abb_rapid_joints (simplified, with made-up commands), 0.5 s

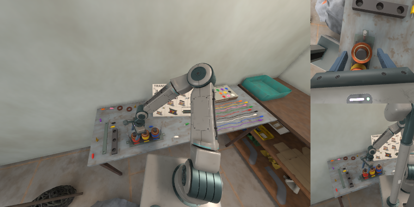R joints 5 55 59 127 -60 28 -29, 309 334 117, -19 30 -94, 83 55 1, 74. Torso joints 602. Base. Head 6 49. Camera 2 158 811, 66 7 -75, 10 -99 0
MoveAbsJ [5.2,54.7,59.3,126.6,-60.1,28.2,-29.2], v10, fine, tool0;
g_MoveTo 74.0;
Set_torso [602.1];
Set_base [0.0,0.0,0.0];
Set_head [5.8,48.7];

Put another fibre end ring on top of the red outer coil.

MoveAbsJ [8.2,50.1,61.2,118.4,-52.6,36.6,-24.1], v200, fine, tool0;
Set_torso [601.2];
Set_head [5.9,48.7];
